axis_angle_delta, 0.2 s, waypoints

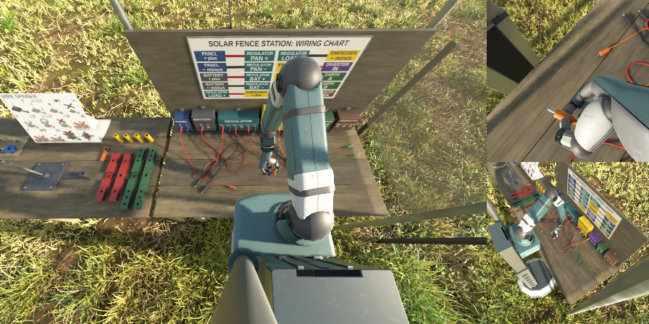R 326 12 109, -37 -66 -65, -31 75 -58, 1, tips 18 34 106, 19 56 109, 7 45 63. Base. Head 0 64. Camera 2 173 896, 44 0 -90, 0 -100 0

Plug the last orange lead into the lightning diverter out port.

position: 0.7 -3.2 1.6; rotation: -0.29 -0.23 -0.93 24.2; gripper: 0.0; thumb: 0.1 0.9 -0.6; index: 0.2 -1.3 -0.8; middle: 0.0 0.0 0.0
base: 0.0 0.0 0.0
